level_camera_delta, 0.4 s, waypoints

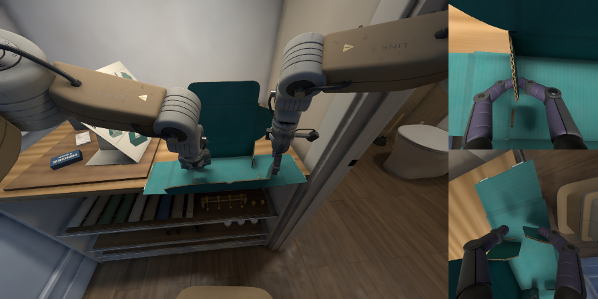R 163 347 347, 9 99 14, -24 16 -96, 51, tips 0 -34 147, 0 34 147. L -92 398 375, -4 88 48, 98 -6 18, 0, tips 0 -3 142, 0 -17 142. Base. Head 1 40. Camera 413, 0 65 76, 100 0 0

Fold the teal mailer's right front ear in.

R465509496509551520499t500500500i500499500 L500514499498501499500t500494498i500513498 B500500500 E499500
